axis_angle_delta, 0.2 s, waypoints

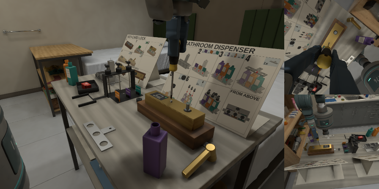R 613 -115 267, 0 0 -100, -99 -17 0, 31. Camera 195 -447 357, 60 69 -40, 75 -66 -2

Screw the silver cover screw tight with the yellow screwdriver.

position: 0.0 0.0 0.2; rotation: 0.87 0.41 -0.27 0.1; gripper: 2.1
